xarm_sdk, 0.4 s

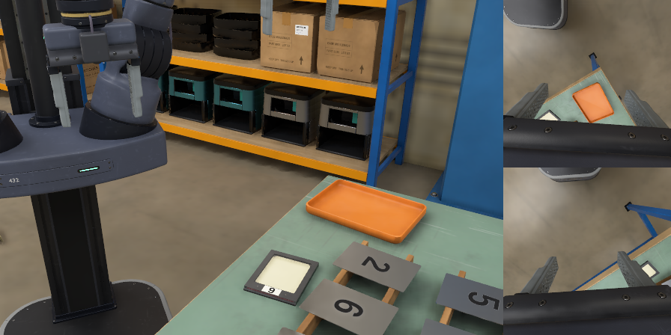R 451 80 205, 3 1 -100, -2 100 1, 86. L 339 439 284, 0 0 -100, 2 100 0, 110. Camera 1144 28 437, -84 33 -43, 37 93 0
right.set_servo_cartesian([451.4, 80.1, 205.1, 179.2, 2.0, -178.6])
right.set_gripper_position(663)
left.set_servo_cartesian([338.8, 438.9, 283.5, -179.8, -0.2, 179.0])
left.set_gripper_position(850)

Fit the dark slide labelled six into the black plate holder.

right.set_servo_cartesian([516.5, 130.1, 171.5, 177.0, 13.9, -171.2])
right.set_gripper_position(634)
left.set_servo_cartesian([379.6, 418.6, 251.2, -180.1, 0.2, 171.8])
left.set_gripper_position(665)
